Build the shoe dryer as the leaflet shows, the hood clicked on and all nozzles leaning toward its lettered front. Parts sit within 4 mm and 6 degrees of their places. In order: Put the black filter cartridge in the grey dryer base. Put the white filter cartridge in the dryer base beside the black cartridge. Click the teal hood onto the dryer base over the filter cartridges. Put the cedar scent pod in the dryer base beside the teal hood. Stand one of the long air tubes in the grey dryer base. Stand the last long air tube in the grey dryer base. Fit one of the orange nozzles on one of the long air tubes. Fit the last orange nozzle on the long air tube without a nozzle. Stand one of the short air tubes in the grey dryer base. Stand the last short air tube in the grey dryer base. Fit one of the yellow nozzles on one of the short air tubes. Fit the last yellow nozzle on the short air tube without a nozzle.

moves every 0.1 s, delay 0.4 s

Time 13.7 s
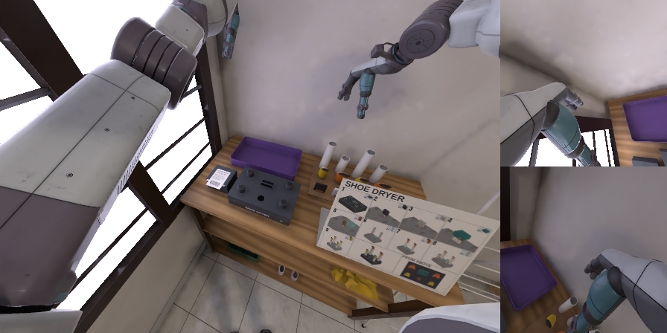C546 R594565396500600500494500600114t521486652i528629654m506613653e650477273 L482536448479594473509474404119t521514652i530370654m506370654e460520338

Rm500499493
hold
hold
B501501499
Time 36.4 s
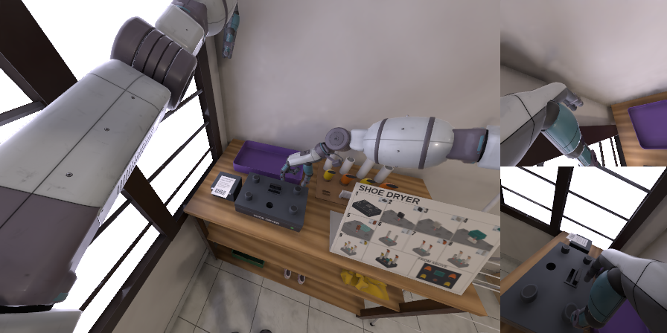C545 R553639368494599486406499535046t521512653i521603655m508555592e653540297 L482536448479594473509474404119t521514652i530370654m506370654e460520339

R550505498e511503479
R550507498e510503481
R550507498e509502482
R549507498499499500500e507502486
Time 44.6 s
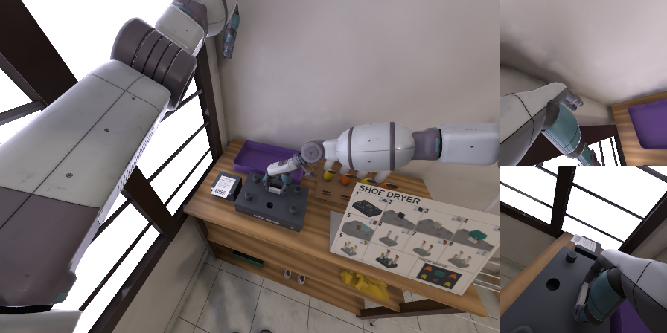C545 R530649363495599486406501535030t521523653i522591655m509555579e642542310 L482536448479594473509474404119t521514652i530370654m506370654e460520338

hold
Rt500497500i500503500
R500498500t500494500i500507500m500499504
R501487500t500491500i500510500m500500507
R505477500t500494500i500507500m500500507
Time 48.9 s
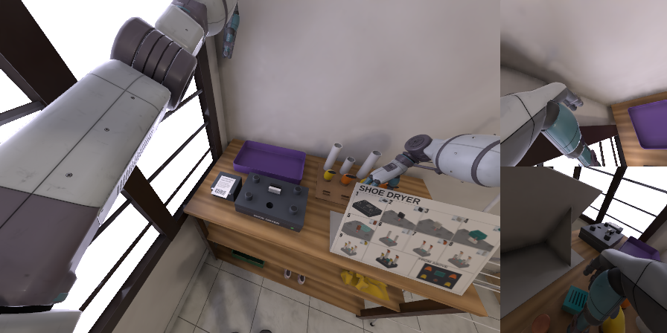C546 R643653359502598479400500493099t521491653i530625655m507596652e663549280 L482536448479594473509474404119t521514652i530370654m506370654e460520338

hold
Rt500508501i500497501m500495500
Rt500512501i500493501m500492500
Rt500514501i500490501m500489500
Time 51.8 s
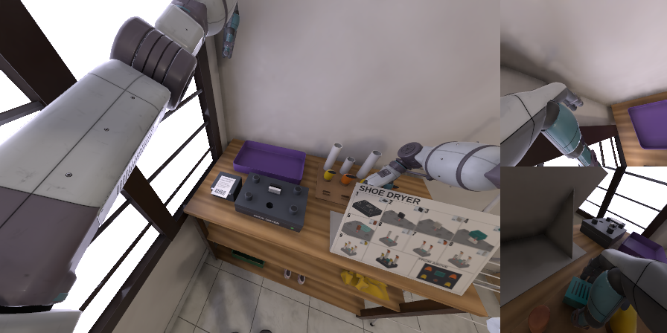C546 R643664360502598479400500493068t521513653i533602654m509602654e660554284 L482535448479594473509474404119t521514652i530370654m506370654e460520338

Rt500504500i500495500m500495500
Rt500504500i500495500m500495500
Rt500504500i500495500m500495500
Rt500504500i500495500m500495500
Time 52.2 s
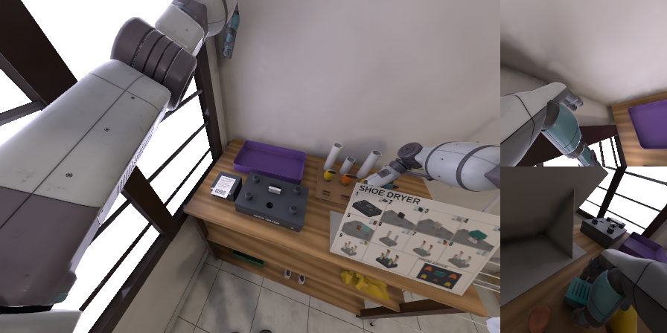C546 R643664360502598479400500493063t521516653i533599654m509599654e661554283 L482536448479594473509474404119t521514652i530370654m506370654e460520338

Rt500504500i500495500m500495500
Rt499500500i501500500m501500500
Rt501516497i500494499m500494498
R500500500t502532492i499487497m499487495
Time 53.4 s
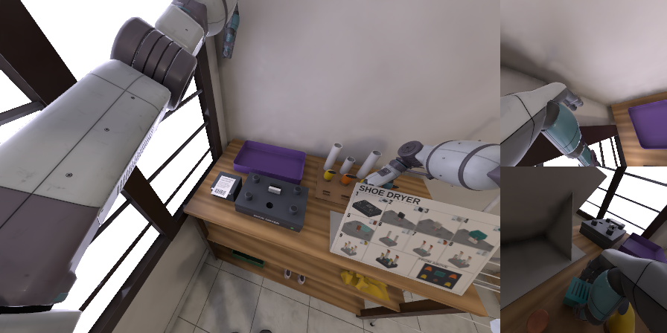C546 R641661360502598479400500493045t521525653i534590654m509591654e661552283 L481536448479594473509474404119t521514652i530370654m506370654e460520338

R475490503500519501500
R473489504500519501500
R471487505501519501500
R470488505501519501500
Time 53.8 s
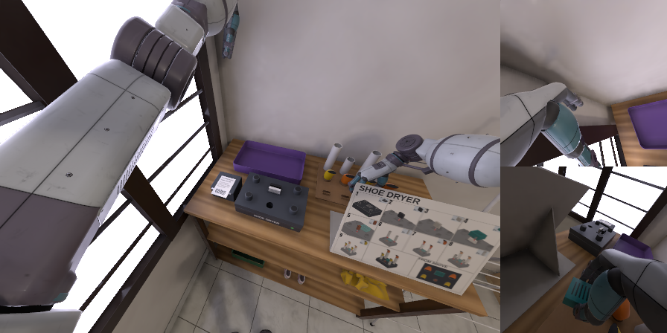C546 R630652361500598479400501507045t521524653i533590655m509590654e665547277 L482535448479594473509474404119t521514652i530370654m506370654e461519338

R469489504501519501500
R469490504501519501500
R468490504501519501500e504492491
R467491504500519500500
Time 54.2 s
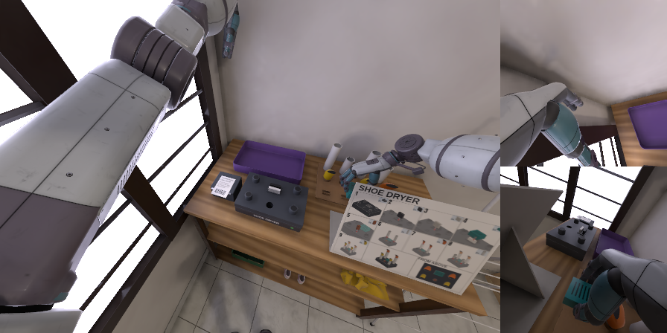C546 R618647363494598480406501535045t521524653i533590655m509590654e668545271 L482536448479594473509474404119t521514652i530370654m506370654e460519338

R465492503500519500500
R465493502501519500500
R466493501501518500500
R467494501501517501500
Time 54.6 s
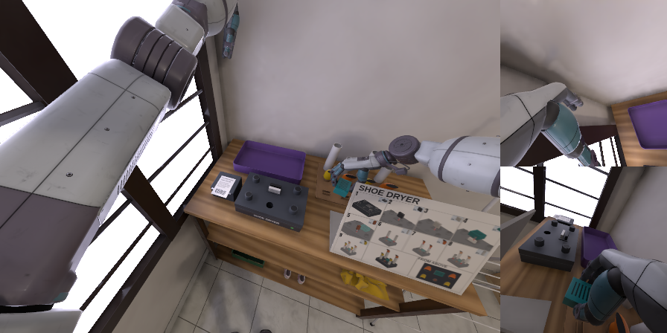C545 R604642365488598483420501560045t521524653i533590655m509590654e670542266 L482536448479594473509474404119t521514652i530370654m506370654e460519339

R468495501501516501500
R469497500500515500500
R469497500500516500500e497508508
R468497500500517500500e496514509
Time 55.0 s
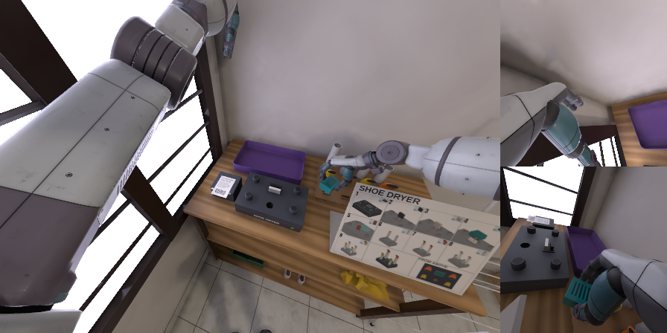C546 R589639366485598487440501580045t521524653i533590655m509590654e670540266 L482536448479594473509474404119t521514652i530370654m506370654e461520338

R468498500501518500500e494513514
R467497501501519500500e491510520
R467499500500519500500e488511524
R468499501501519500500e486511527
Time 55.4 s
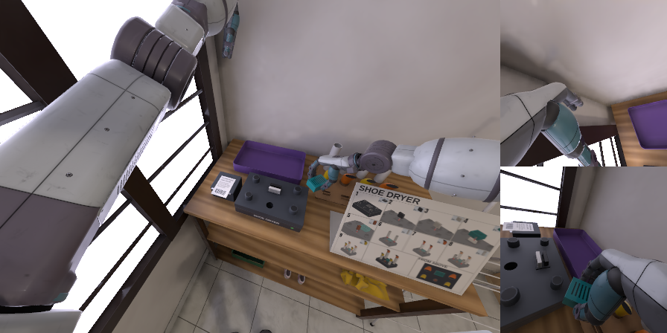C546 R575637366482598491460501592045t521524653i533590655m509590654e669541269 L482536448479594473509474404119t521514652i530370654m506370654e460520338

R469501500501519500500
R470502499500519500500
R471500500500518500500
R473501500500518499500
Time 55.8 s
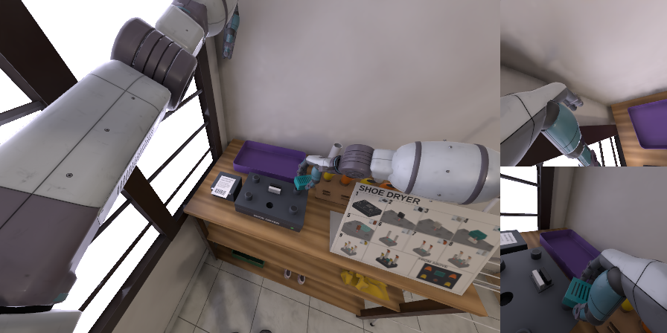C545 R561636366480598497487501599045t521524653i533590655m509590654e665546278 L482536448479594473509474404119t521514652i530370654m506370654e460520338

R473504498500516499500e472512535
R471504499500513499500
R474505500500508499500
R481508500
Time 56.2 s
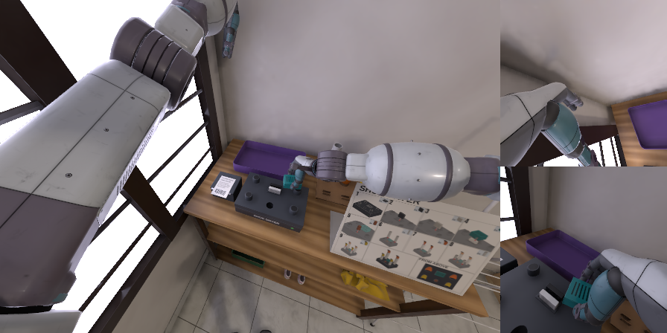C546 R548636366479598503515500599045t521524653i533590655m509590654e657551290 L482535448479594473509474404119t521514652i530370654m506370654e460520338

R489506500
R495503499
R498501499
hold
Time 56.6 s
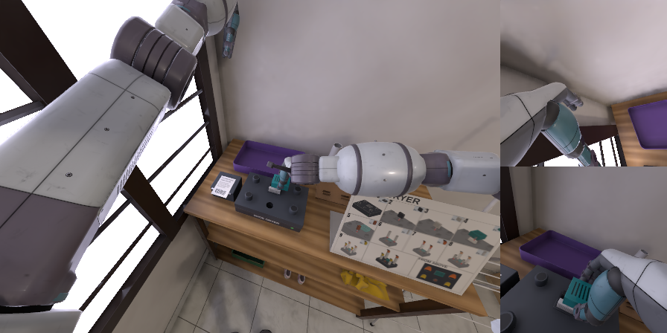C546 R536637366480598507534500594045t521524653i533590655m509590654e646557304 L482536448479594473509474404119t521514652i530370654m506370654e461520338

R499501500
hold
hold
hold
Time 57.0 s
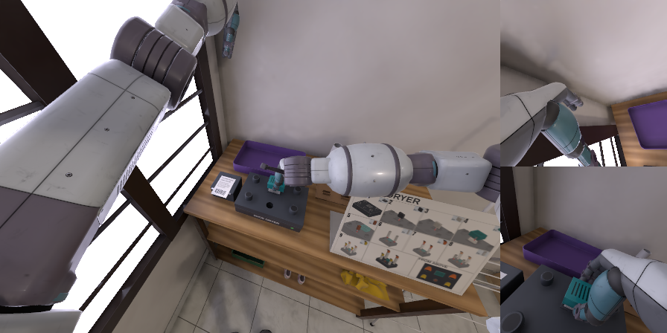C546 R533639366481598508535499594045t521524653i533590655m509590654e642559307 L482535448479594473509474404119t521514652i530370654m506370654e460520338

hold
R500501500499500502500
R499503500499500503500
R499506501499500502500
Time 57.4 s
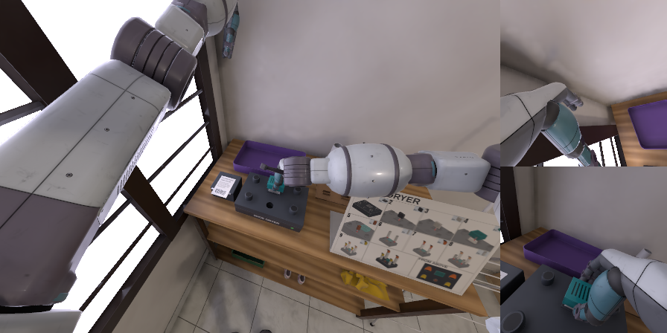C546 R532639366481598507534500594045t521524653i533590655m509590654e642559307 L482536448479594473509474404119t521514652i530370654m506370654e460520338

R499507501
R500509500e498501501
R500511500
R500511500
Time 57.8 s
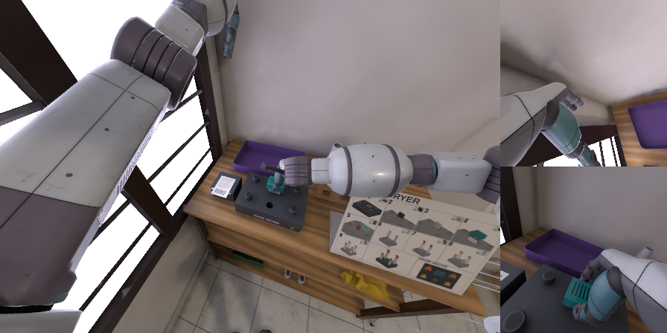C545 R532640366478597506534502594045t521524653i533590655m509590654e643559306 L482536448479594473509474404119t521514652i530370654m506370654e460520338

R500510499
R500508500
R500506501
R500504500
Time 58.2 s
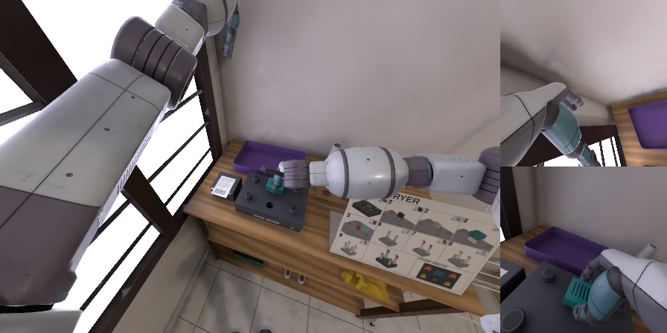C546 R532645367478597506534502594045t521524653i533590655m509590654e642561307 L482536448479594473509474404119t521514652i530370654m506370654e461519338

hold
R500502500
hold
hold
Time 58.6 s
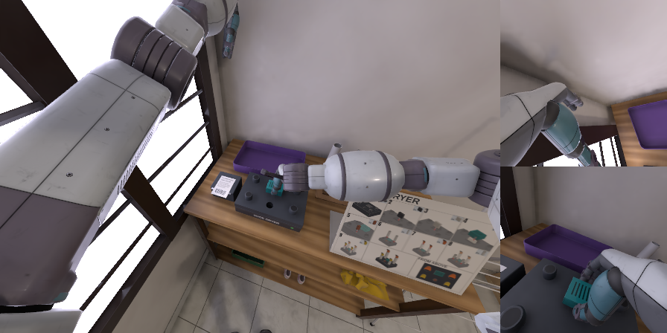C546 R532648367478597506534502594045t521524653i533589655m509590654e642563307 L482536448479594473509474404119t521514652i530370654m506370654e461520338

R500505500t505543486i498479494m499480493
R500507500
R501510500
R501512500
R501514500
R501516500
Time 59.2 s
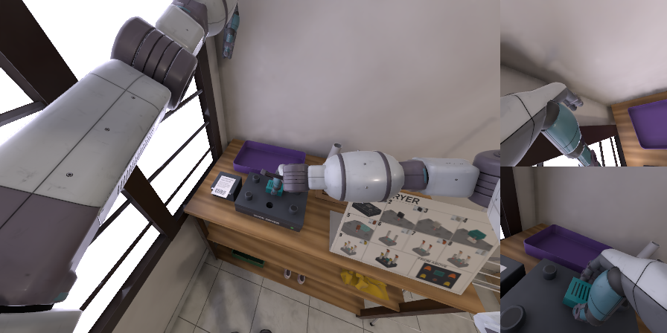C545 R532648367478597507534501594045t521524653i533589655m509590654e642563307 L482536448479594473509474404119t521514652i530370654m506370654e461520339

hold
hold
hold
hold
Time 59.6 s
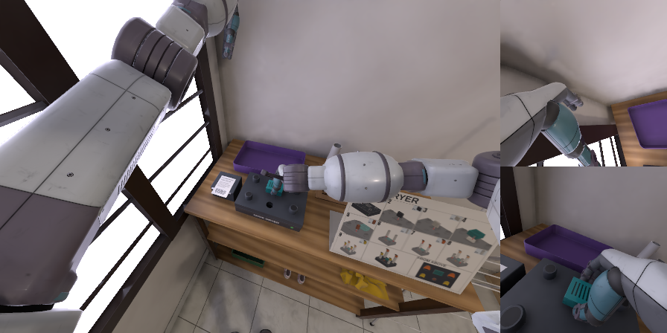C545 R532648368478597507534501594045t522524653i533589654m509589653e642564307 L481536449479594473509474404119t521514652i530370654m506370654e461520339

R500511500e497502503
R500507500e498500503
R500504500e499500502
R500501500e499499501
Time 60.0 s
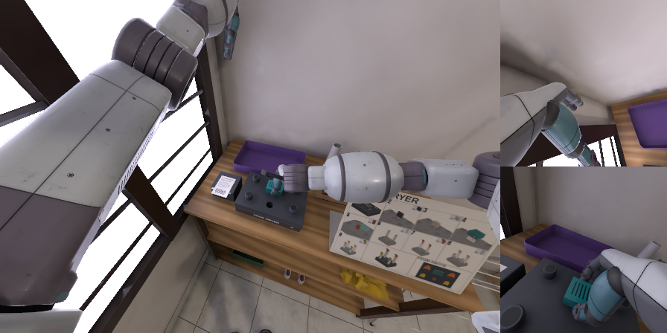C545 R532648368477597507534501594045t522524653i533589654m509589653e642564307 L482536449479594473509474404119t521514652i530370654m506370654e461520339

R500499500
R500498500
hold
hold
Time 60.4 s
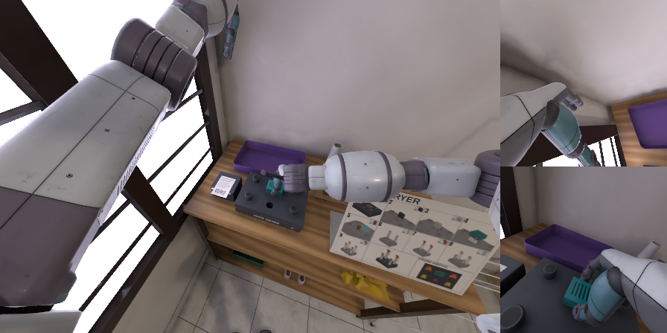C545 R532648366478597506534502594045t522524653i533589654m509589654e642563306 L482536448479594473509474404119t521514652i530370654m506370654e460520338

Rt503533491i499484496m500485495
Rt501512498i500495499m500495499
Rt500499500i500501500m500501500
hold
Ri500501500m500501500
Rt500501500i500501500
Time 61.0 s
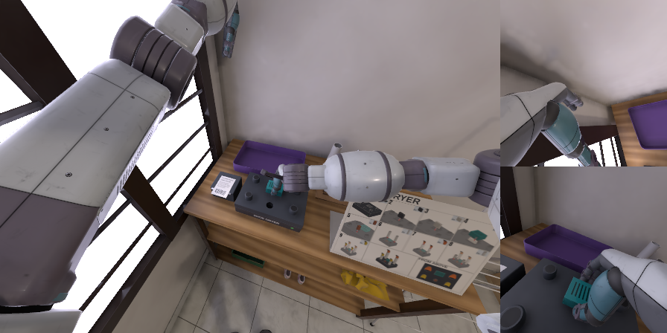C546 R532648366478597506534502594046t522523653i533589654m509589654e642562306 L482535448479594473509474404119t521514652i530370654m506370654e460519338

Rt500498500i500503500m500503500
Rt500494500i500507500m500507500
Rt500492500i500510500m500511500
Ri500509500
